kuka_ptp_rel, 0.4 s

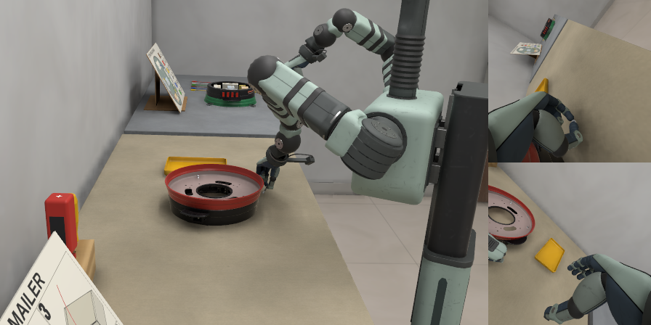R joints 151 66 69 119 80 -15 -50, 431 -286 278, 0 0 -100, 97 26 0, 70, tips 12 -2 104, 17 81 106, 3 81 105, -11 81 102. L joints 116 -10 58 107 42 23 -24, 418 -117 17, 10 10 -99, -71 71 0, 0, tips 14 -29 90, 16 -46 92, 6 -37 57, -9 -35 51. Torso joints 677. Base. Camera -103 1272 611, 37 -87 -33, -91 -41 5

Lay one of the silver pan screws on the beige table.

R: PTP_REL {A1 -0.03, A2 -0.10, A3 -0.01, A4 -0.15, A5 -0.02, A6 -0.03, A7 -0.05}
L: PTP_REL {A1 -2.56, A2 -1.47, A3 0.15, A4 -1.05, A5 0.92, A6 1.93, A7 0.24}
